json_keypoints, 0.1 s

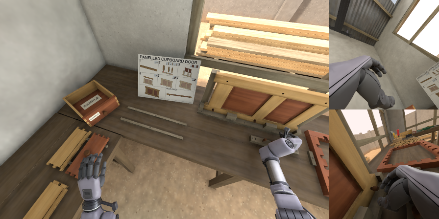R 527 -730 45, 73 -33 -60, -41 -91 -1, 21, tips 14 29 124, 22 65 125, 5 65 125, -12 42 58, -28 39 53. L 397 259 172, 98 0 -17, -17 0 -98, 62, tips 15 -8 124, 24 -85 125, 5 -86 125, -14 -86 122, -36 -86 109. Base. Head -3 54. Camera 233 -4 752, 59 -3 -81, -5 -100 0
{"right": {"points": [439.0, -690.3, 117.3, 535.1, -711.1, 45.6, 518.4, -748.1, 45.3], "thumb": [14.1, 29.5, 124.0], "index": [22.1, 65.3, 125.1], "middle": [5.0, 64.7, 124.6], "ring": [-11.6, 41.7, 58.4], "little": [-27.6, 39.4, 52.8]}, "left": {"points": [279.2, 259.7, 192.8, 390.2, 259.4, 131.5, 404.5, 259.3, 212.3], "thumb": [14.8, -8.4, 124.0], "index": [24.0, -85.4, 124.9], "middle": [5.0, -85.6, 124.9], "ring": [-14.2, -85.5, 121.9], "little": [-36.2, -85.7, 109.2]}, "base": [0.0, 0.0, 0.000], "head": [-0.053, 0.941]}

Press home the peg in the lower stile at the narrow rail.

{"right": {"points": [446.1, -687.7, 116.3, 542.9, -707.0, 44.6, 524.8, -747.0, 44.3], "thumb": [14.9, 26.9, 124.5], "index": [22.6, 66.4, 125.7], "middle": [5.0, 66.0, 124.7], "ring": [-11.6, 39.7, 64.4], "little": [-27.6, 37.4, 58.8]}, "left": {"points": [279.4, 259.6, 192.7, 390.6, 259.2, 131.8, 404.6, 259.2, 212.4], "thumb": [14.7, -8.6, 124.0], "index": [24.3, -85.5, 125.0], "middle": [5.0, -85.9, 124.9], "ring": [-14.1, -85.5, 121.9], "little": [-35.9, -85.7, 109.3]}, "head": [-0.056, 0.941]}
